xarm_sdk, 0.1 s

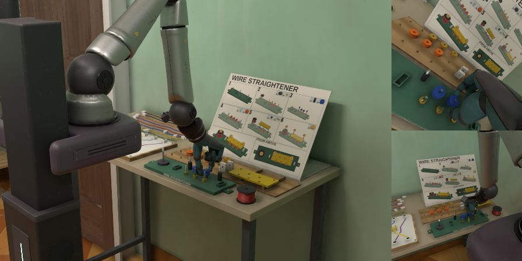R 449 -17 34, 0 0 -100, 100 1 0, 15, tips 15 26 124, 15 66 126, 7 44 65, -10 42 58, -22 41 52. Base. Camera -634 -1068 632, 67 68 -30, 71 -70 0
arm.set_servo_cartesian([449.4, -16.8, 34.0, 179.9, -0.1, 90.6])
arm.set_gripper_position(128)
arm.move_thumb(14.7, 25.6, 124.4)
arm.move_index(15.2, 66.2, 125.6)
arm.move_middle(6.7, 44.1, 64.8)
arm.move_ring(-10.0, 41.7, 57.6)
arm.move_little(-21.7, 41.2, 51.8)
base.move(0.0, 0.0, 0.0)

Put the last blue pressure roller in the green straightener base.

arm.set_servo_cartesian([449.1, -16.5, 33.8, 179.9, -0.1, 90.6])
arm.set_gripper_position(186)
arm.move_thumb(14.7, 22.6, 124.3)
arm.move_index(15.1, 72.0, 125.8)
arm.move_middle(6.7, 45.1, 68.8)
arm.move_ring(-10.0, 39.7, 60.6)
arm.move_little(-20.7, 39.2, 54.9)
